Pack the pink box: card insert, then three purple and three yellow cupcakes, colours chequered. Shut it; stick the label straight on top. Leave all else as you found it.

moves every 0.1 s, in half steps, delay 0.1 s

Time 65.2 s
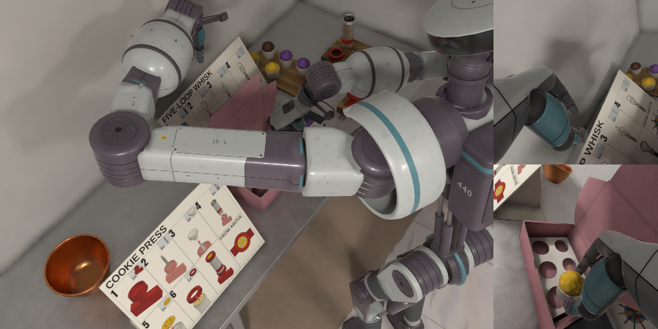C554 R493815489500600500400500490027t522524653i522589655m509555588e627777525 L431752532500600500528500404014t522467653i523418654m509446593e415690394

hold
R498518506
R498536510
R500552508
R500554506
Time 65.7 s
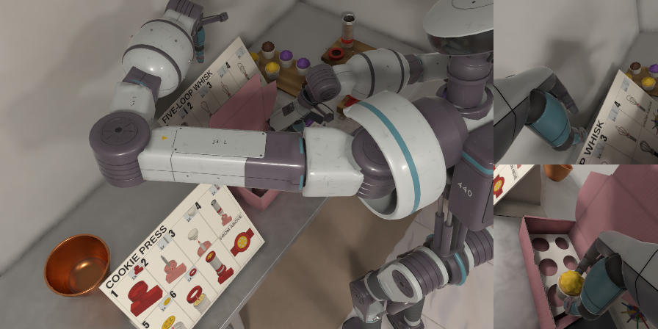C554 R493820490500600500400500490027t522524653i522589655m509555588e628778524 L431753532500600500528500404014t522467653i523418654m509446593e415690394

R500550502
R500542502
R500532500
R500526500
R500524500
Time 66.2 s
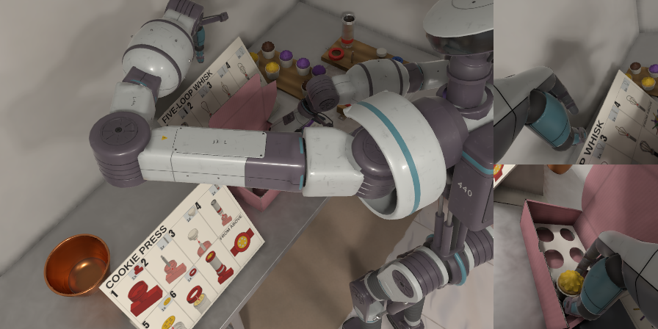C554 R493830491500600500400500490027t522525653i522588655m509555588e630782521 L431752532500600500528500404014t522467653i523418654m509446593e415690394

R500520500t500502500
R500514500
hold
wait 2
Rt500501500i500499500
Rt500499500i500499500
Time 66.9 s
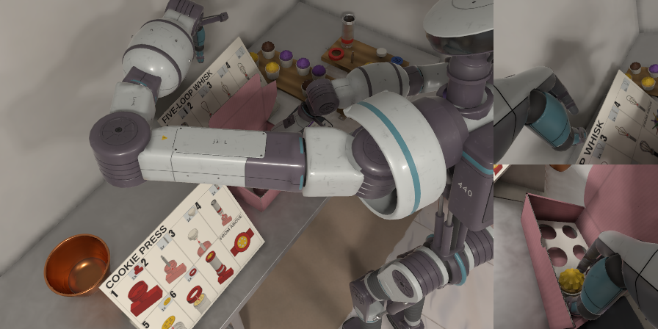C554 R493834491500600500400500491026t522525653i522588655m509555588e630783520 L431752532500600500528500404014t522467653i523418654m509446593e415690394

Ri500501500
Rt500499500
Rt500499500i500502500
Rt500498500i500503500
Rt500494500i499507500
Rt500490500i499512500m500500502
Rt500489500i499512500m500500503
Rt499490500i499510499m500500504
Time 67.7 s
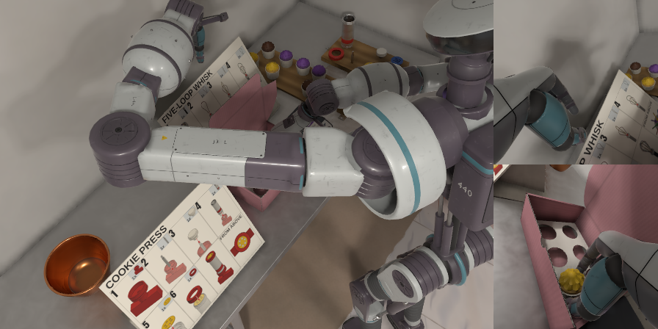C554 R493834491500600500400500491033t522520653i522594655m509555589e630783520 L431752532500600500528500404014t522467653i523418654m509446593e414690394

hold
Ri500501500
R502488500i501496501
R502468502i500495501
R502446502t498497500i500496500
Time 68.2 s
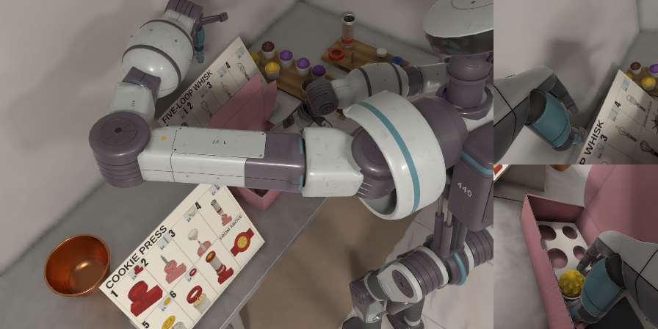C554 R493833491500600500400500491044t522514653i521602654m509555592e630783520 L431753532500600500528500404014t522467653i523418654m509446593e414690394

R502432502t497498500e493472524
R505424512500500500500t497499500e497466530
R511418533502502500500t500504500e504460534
R520418553502504500500t501506500e518458535
R529418567504506500500e528452535
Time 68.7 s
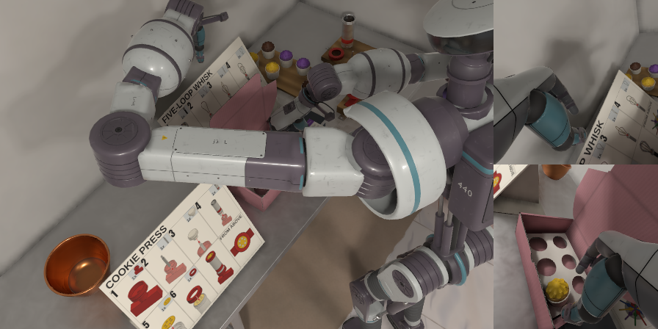C554 R494817493500600501400500491044t520512653i521598654m509555592e630777525 L432752532500600500528500404014t522467653i523418654m509446593e415690394

R534432580504508500500e541454532
R542454592506510500500e553458524
R548480598506510502500t500501500e563468515
R551502600506510502500
R551518600506512500500
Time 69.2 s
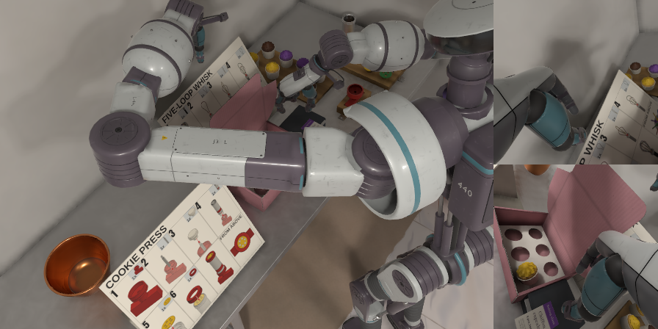C554 R503802514499600505400499498039t521517653i521598654m509555592e641766532 L431752532500600500528500404014t522467653i523418654m509446593e415690394

R551524602508512500500
R549522602508512502500
R549524602508512502500
R545522602508512502500
R541520606508512500500
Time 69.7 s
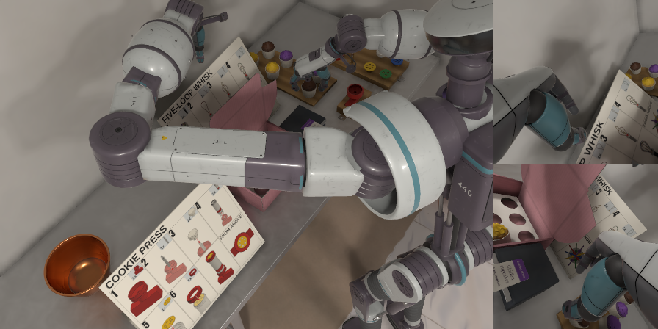C554 R515808540498599511400497508038t521518653i521598654m509555592e656763532 L431752532500600500528500404014t522467653i523418654m509446593e414690394

R537520608508512502500e530482501
R535520608510512502500
R533518604510512502500
R530516595508512502500
R522512581508510502500
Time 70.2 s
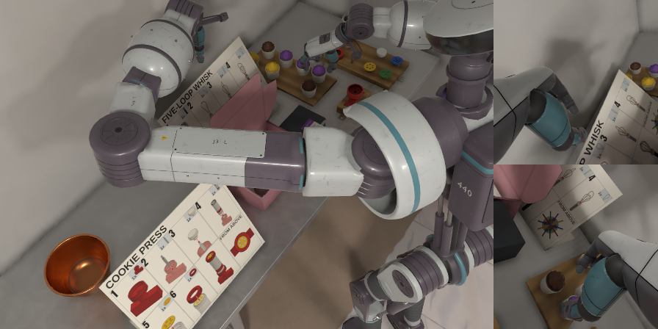C554 R525813567498598518402495518038t521518653i521598654m509555592e663759531 L431752532500600500528500404014t522467653i523418654m509446593e414690394

R515510561506508500500
R508504536
R503502516502502500500
hold
hold
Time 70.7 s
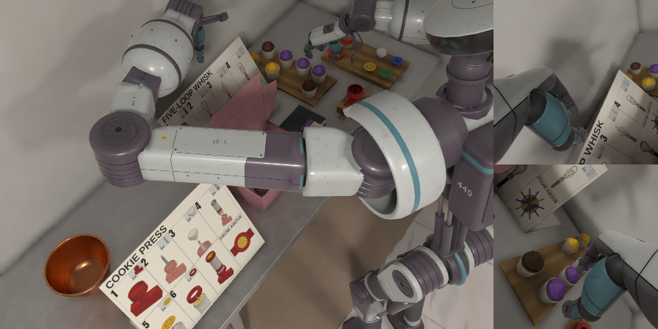C554 R529815581498598521403493523038t521518653i521598654m509555592e664758532 L431752532500600500528500404014t522467653i523418654m509446593e414690394

R500500498
hold
hold
R496522500t500496500i500504500
R492544498t500495500i500505500
R490566498
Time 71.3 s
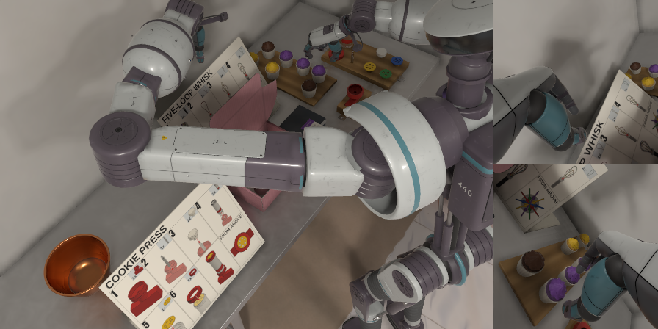C554 R528816581498598522403493524039t521517653i521599654m509555592e664759531 L431752532500600500528500404014t522467653i523418654m509446593e415690394

R492566500
R494560500
R498546500
R500524500
hold
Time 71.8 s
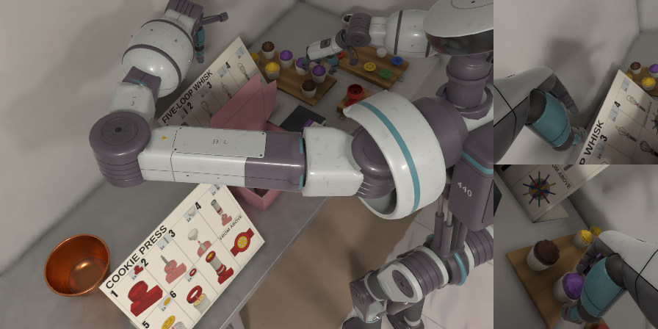C554 R527831581498598522403493523045t521513653i521603654m509555592e660765529 L431752532500600500528500404014t522467653i523418654m509446593e414690394

R500500500
hold
hold
Rt500505500i500496500
Rt500506500i500494500
Rt500506500
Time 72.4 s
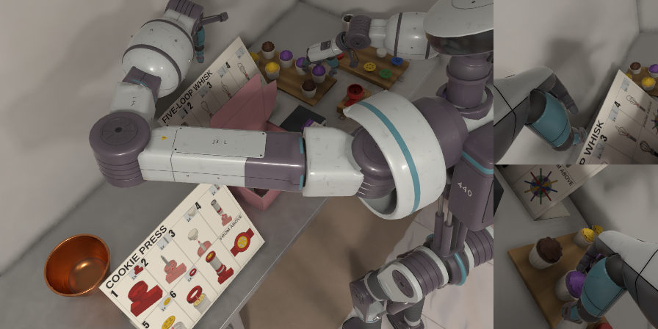C554 R527832580498598522403493523043t521515653i521601654m509555592e660766528 L431752532500600500528500404014t522467653i523418654m509446593e414690394

Rt500504500i500495500
Rt500504500i500495500
Ri500495500
Rt500503500i500496500
Rt500504500i500496500
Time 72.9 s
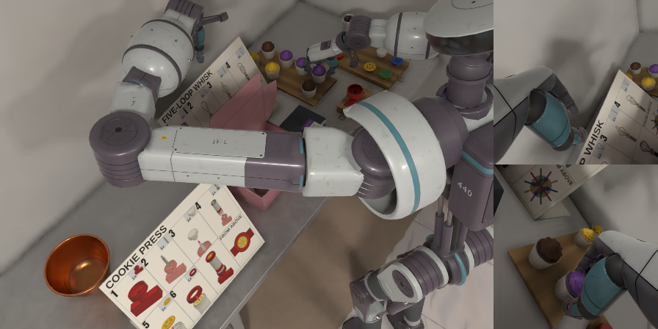C554 R527832580498598522403493523032t521521653i522593654m509555592e660766528 L431752532500600500528500404014t522467653i523418654m509446593e414690394

Ri500501500
Rt500501500i500498500m500500499
R500488500m500500498
R500468500t501501500i501496500m500500497e506482510
R502442492500498500500m500500497
R507424476500496500500t500503500
R514414457500492500500i500498500
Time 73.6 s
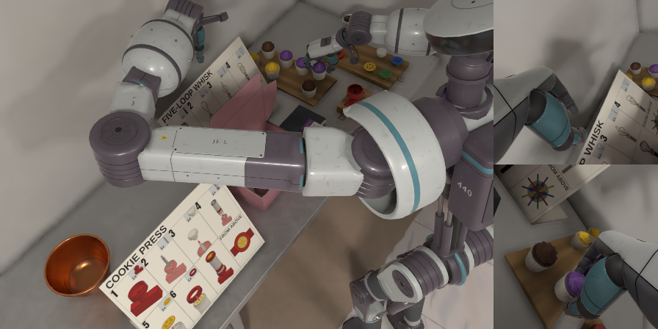C554 R527826580498598522403493523031t521522653i522591655m509555590e662763530 L431752532500600500528500404014t522467653i523418654m509446593e414690394

R517408441500490500500m500500499
R515408431500488500500
R506414420498488500500
R490432411498486498500
R470454403498486498500e485490511
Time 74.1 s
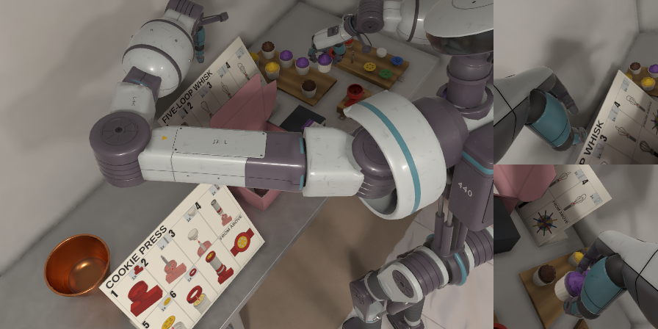C554 R530804565496597522401492515030t521523653i522591655m509555588e670756531 L432752532500600500528500404014t522467653i523418654m509446593e414690394

R453476400498486498500
R438494401498486500500t500503500i500497500
R430506403498488500500
R430512405498488500500
R430510407500488500500
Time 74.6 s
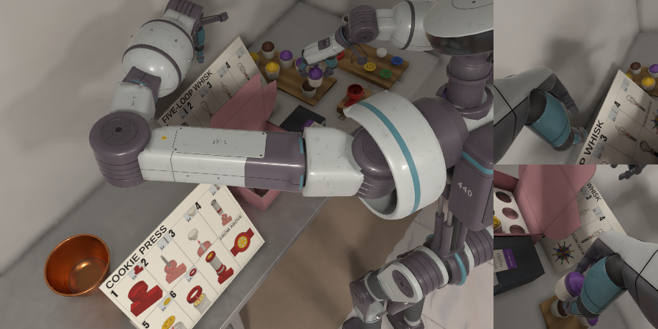C554 R518798541494598521400493503029t521523654i522591655m509555588e661759533 L431753532500600500528500404014t522467653i523418654m509446593e414690394

R430510407500488500500
R430512405500488500500
R430512405500488500500e420528494
R430518407500488500500e418528490
R428526413500488500500e419532486
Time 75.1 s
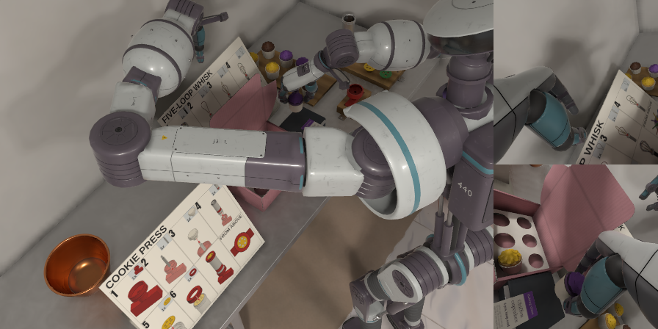C554 R501801517492598520400493493029t521524654i522591655m509555588e641767532 L431752532500600500528500404014t522467653i523418654m509446593e415690394

R431542423498488500500e425536479
R437552441500488502500e439534477
R450554460500490502500
R465546476500494502500
R480530489500496502500
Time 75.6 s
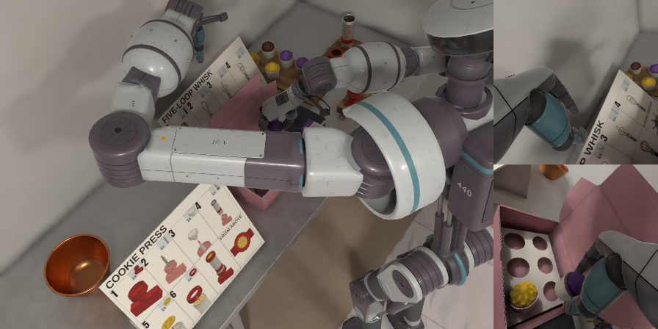C554 R484811500490598519402494483029t521524654i522591655m509555588e624775527 L431752532500600500528500404014t522467653i523418654m509446593e414690394

hold
R500504500
hold
hold
R493512512
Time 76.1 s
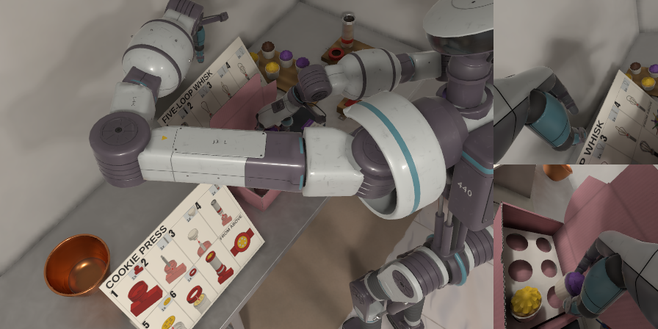C554 R482815498489598519402493482029t521524654i522590655m509555588e622777525 L432752532500600500528500404014t522467653i523418654m509446593e414690394

R489526522500498500500
R489544522t501504499i501496499
R491552514
R496552508
R498542504
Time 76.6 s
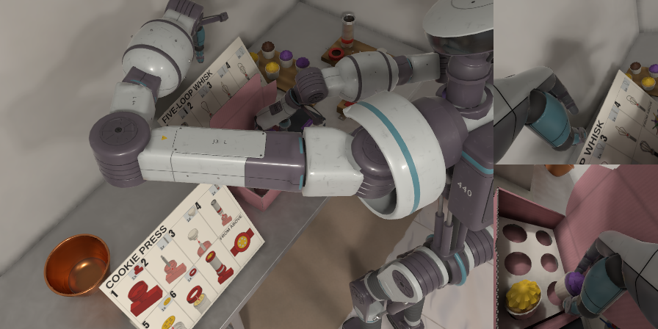C554 R480822502489598519402493481028t521524653i522590655m509555588e622778524 L431752532500600500528500404014t522467653i523418654m509446593e414690394

R500532500
R500528498
R500524500
R500520500
hold
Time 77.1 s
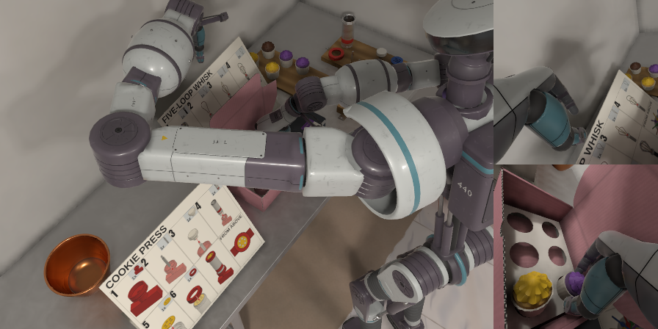C554 R479832502489598519402493481027t522525653i522589655m509555588e622781522 L431752532500600500528500404014t522467653i523418654m509446593e414690394

R500504500
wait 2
Rt500501500i500499500
Rt501500500i500501500
Rt500499500
hold
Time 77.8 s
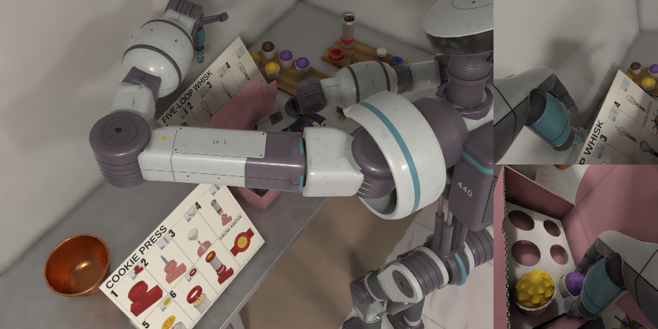C554 R479833502489598519402493481027t522525653i522590655m509555588e622782521 L431752532500600500528500404014t522467653i523418654m509446593e414690394

Rt500498500i500501500
Rt500498500i500501500
Rt500493500i499506500
Rt500490500i499508500m500500502
Rt500489500m500500504
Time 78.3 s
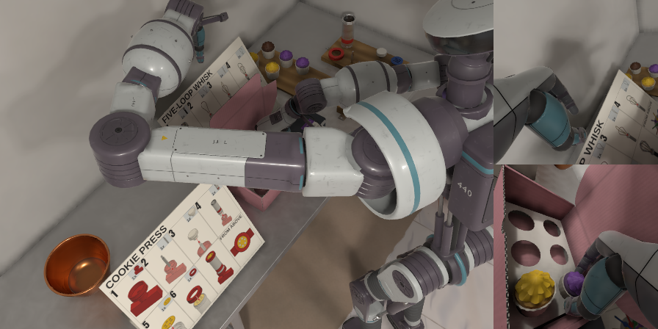C554 R479833502489598519402493481029t521524653i522592655m509555588e622782521 L431752532500600500528500404014t522467653i523418654m509446593e414690394

Rt500490501i500503500
Rt500491501
Rt500491501i500499500m500500501
R504494502
R504478502t500492500
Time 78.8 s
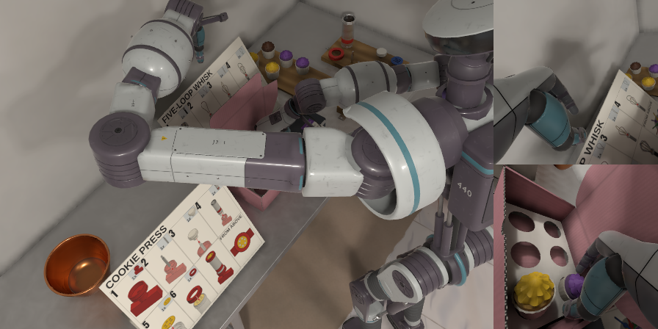C554 R479833502489598519402493481039t521518653i522599655m509555592e622782521 L431752531500600500528500404014t522467653i523418654m509446593e414690394

R504456502e499478518
R504440502500498500500t498494499
R512440491506494496500t497495499
R525454471512488491500t497499499
R538468456519482487500
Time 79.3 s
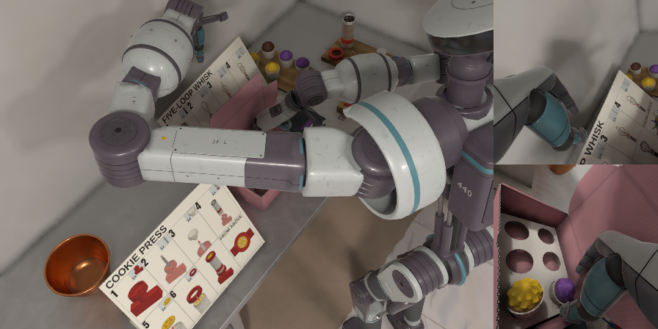C554 R480824502489597520402493480044t523512654i521598655m509555592e622777525 L431752532500600500528500404014t522467653i523418654m509446593e415690394

R544478452523478483500t499503500
R546486454523480483500t501505500
R544490460519482485500t501505500
R538494468515486489500t501504500
R527494477510488490500
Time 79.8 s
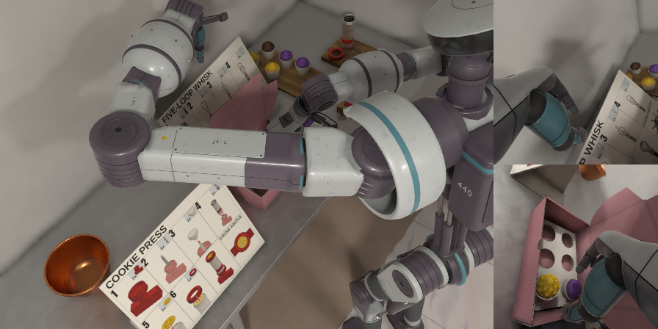C554 R491817491496593536407510464041t521515653i521598655m509555592e620772529 L431752532500600500528500404014t522467653i523418654m509446593e414690394

R517496485506492494500
hold
hold
hold
R500518500
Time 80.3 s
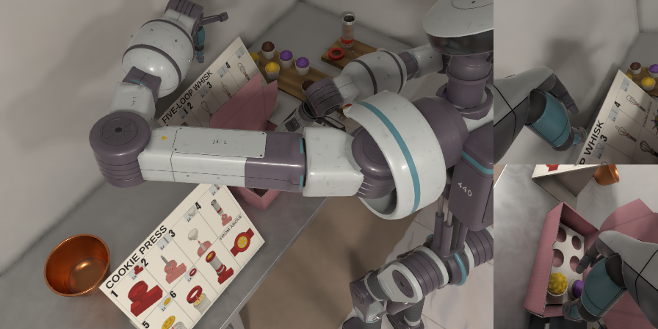C554 R495816488497591541410515460039t522517653i521598655m509555592e620771530 L431752532500600500528500404014t522467653i523418654m509446593e414690394

R500536500
R500548500
R498546500500500502500
R500540502e510510492
R500534500
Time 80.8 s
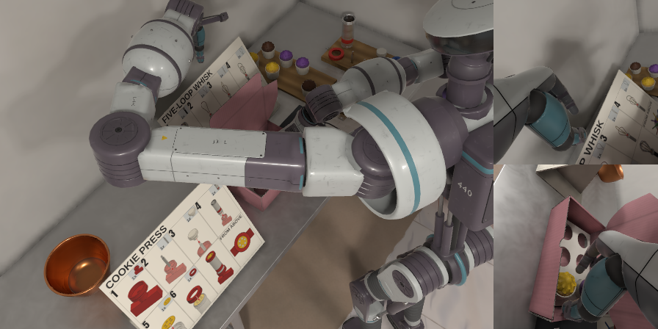C554 R495824488497591541410515460039t522517653i521598655m509555592e621774527 L431752532500600500528500404014t522467653i523418654m509446593e414690394

R500526502
R500524498
R500514500
hold
hold
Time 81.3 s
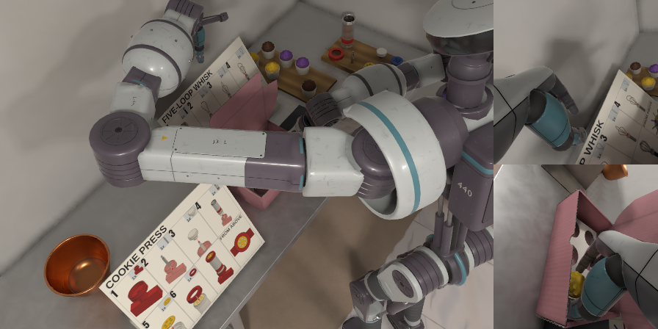C554 R495831488497591541410515460038t522518653i521598655m509555592e622776526 L431752532500600500528500404014t522467653i523418654m509446593e414690394

hold
Rt499502500i500497500
Rt499504500i500495500
Ri500495500
Rt500504500i500495500
Rt500504500i500495500
Ri500499500
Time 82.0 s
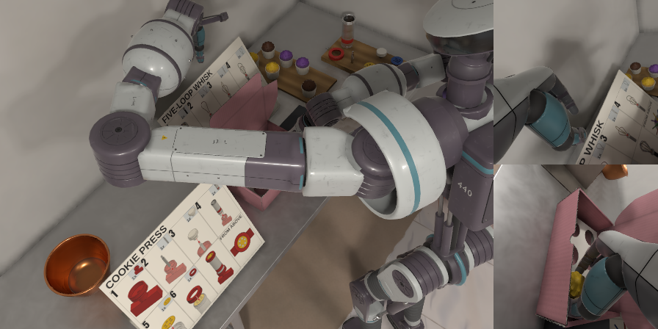C554 R495831489497591541410515460032t521522653i521593655m509555592e623776526 L431752532500600500528500404014t522467653i523418654m509446593e415690394

Rt500501500i500497500
Rt501502500m500500497
R500500500496502500500t501503500i501495500m500499496
R500498502492506502500i501495499
R500494504486512501500t500504499m500500496
R498490506482518501500
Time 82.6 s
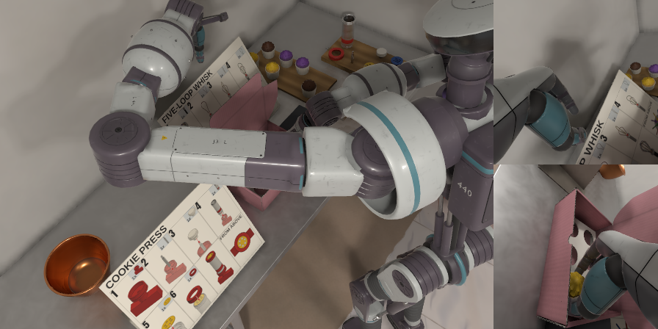C554 R495831489497593538409513462030t521522653i522591655m509554589e623776526 L431752532500600500528500404014t522467653i523418654m509446593e415690394

R498488510476522503500t500505500
R498488510474524503500
R500488510474524503500
R500486510474524503500
R500490510472526503500
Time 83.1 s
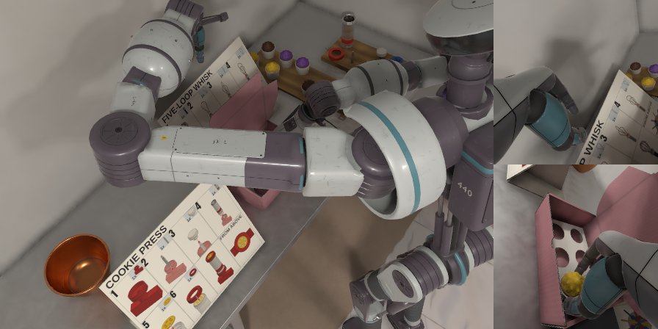C554 R495828490501598518403505478029t521524654i522591654m509554586e626779524 L431752532500600500528500404014t522467653i523418654m509446593e414690394

R500490510472526503500
R500494508474524503500
R500494510478520503500
R500494508482518501500
R500496506486514501500
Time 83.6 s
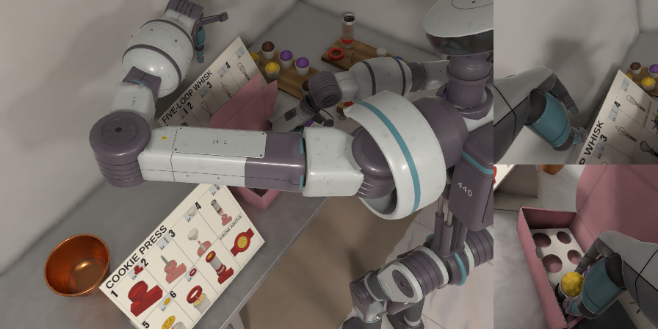C554 R494826491500600495400500498028t521524654i522591654m509554586e631782521 L431752532500600500528500404014t522467653i523418654m509446593e414690394

R500498502492508502500
hold
R500500500
R500500500500500500500
hold
R500500500
R500506502494504500500
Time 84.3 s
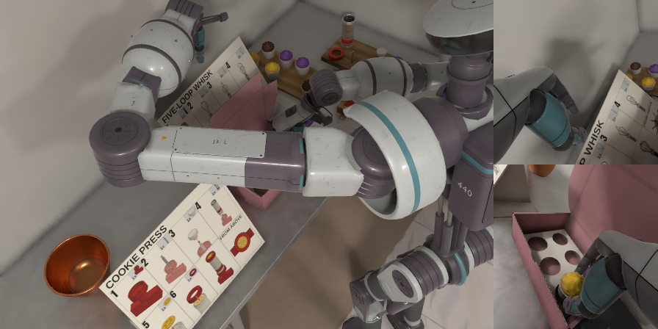C554 R494826491500599490400500503028t521524654i522590654m509554586e632784519 L431752532500600500528500404014t522467653i523418654m509446593e414690394

R502514506490508500500
R502520506488508501500
R502522504492506502500
R500522502
R500522500
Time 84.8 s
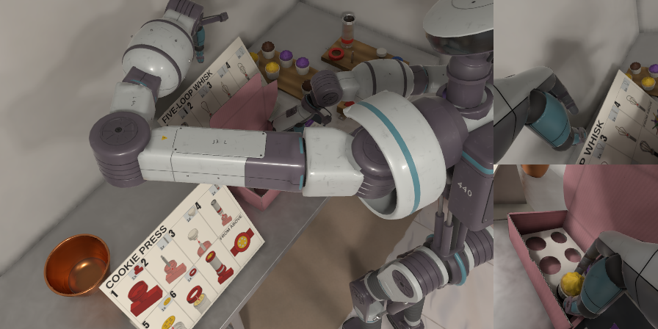C554 R494829492499599483400500508028t521524654i522590654m509554586e634786517 L431752532500600500528500404014t522467653i523418654m509446593e414690394

R498522498
R498520498
R498512498
R496506496
hold
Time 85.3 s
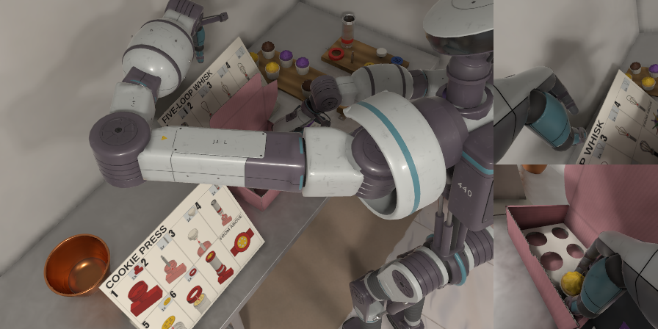C554 R494833492499599483400500508027t521525654i522590654m509554586e634787516 L431752532500600500528500404014t522467653i523418654m509446593e414690394

R498502496
hold
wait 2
R498502498
R496502496e498496504
R496502494t502503499i500497500m500500499e496498504
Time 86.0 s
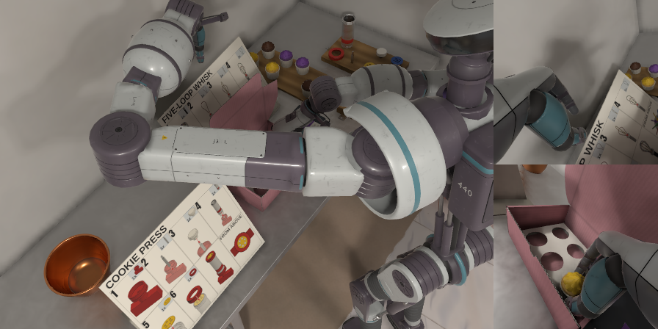C554 R494833491499599483400500508027t520525653i522590654m509554586e634787516 L432752532500600500528500404014t522467653i523418654m509446593e414690394

R496502494
hold
hold
hold
hold
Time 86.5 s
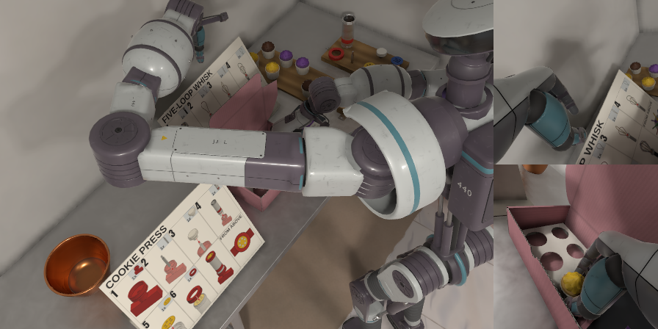C554 R493834490499599483400500508027t521525653i522590655m509554585e633787516 L431752532500600500528500404014t522467653i523418654m509446593e414690394

Rt501502500i500498500
Rt500501500i500499500
Rt500499500i500501500
hold
Rt500498500i500501500
Ri500501500
Rt500496500i499503500
Rt500493500i499506500m500500502
Rt501493501i500505500m500500505
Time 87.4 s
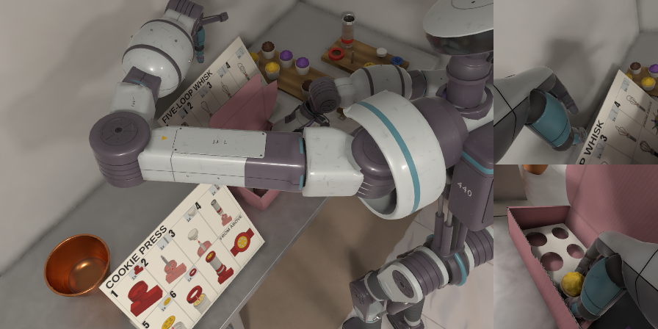C554 R493834490499599483400500508031t521522653i522593655m509554585e633787516 L431752532500600500528500404014t522467653i523418654m509446593e414690394

Rt501493501m500500506
Rm500500505
R500502500
R500498500
R500480500t500498500m499500501
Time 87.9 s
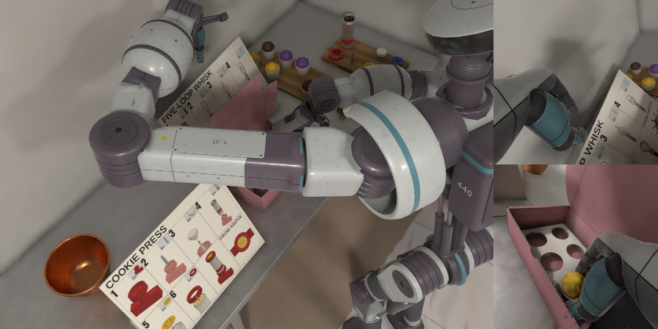C554 R493833490499599483400500508039t522516654i522597655m509554592e633787516 L431752532500600500528500404014t522467653i523418654m509446593e414690394

R500458500
R500436500
R504428504t500502500
R515422523t500504500
R528422545
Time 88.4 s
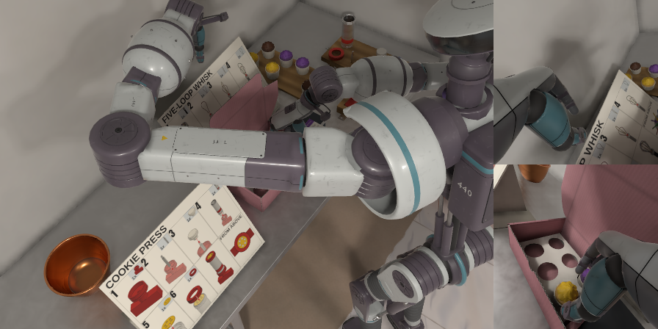C554 R493821491498599483400500508040t522515654i522597655m508554593e632784519 L431752532500600500528500404014t522467653i523418654m509446593e414690394

R539420564502502498500
R545422572502502498500
R546426580502502498500
R544434588502502498500
R538450596504502498500e543446530
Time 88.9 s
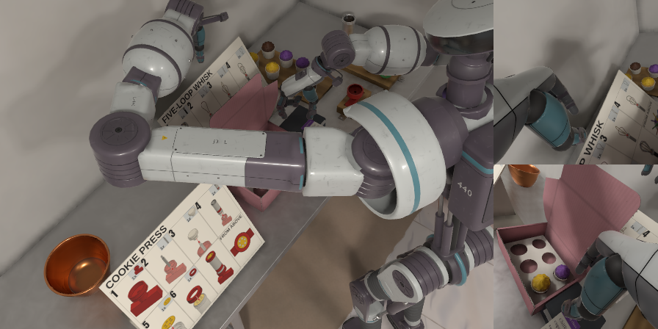C554 R504801508498599485400500510037t522518654i522597655m508554593e640773528 L432752532500600500528500404014t522467653i523418654m509446593e414690394

R533466606e539452526
R527488613502502500500e531462517
R521504615502502500500
R513516615504502500500
R511522617504502498500
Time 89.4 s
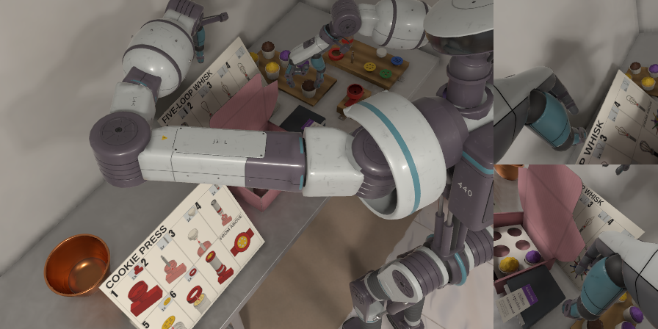C554 R511797535498599487401500511037t522518654i522597655m508554593e649763533 L432752532500600500528500404014t522467653i523418654m509446593e414690394

R509528615
R509526615504504500500
R511528615
R511528617504502500500
R509530615504502500500
